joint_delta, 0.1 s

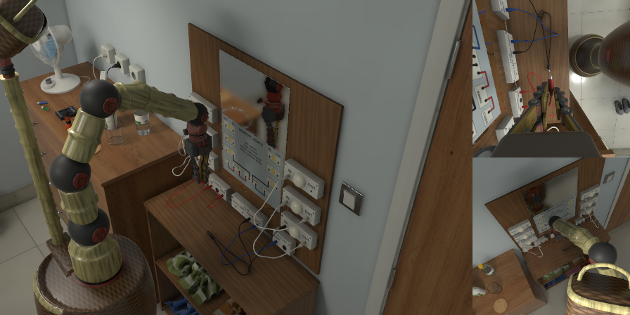R joints -9 -4 30 101 -2 54 101, 503 68 301, -1 -2 -100, -100 2 1, 10. Torso joints 236. Base. Camera -300 -1181 1513, 49 63 -60, 79 -62 0

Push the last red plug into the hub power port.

R501502490488503515391490 B500500500
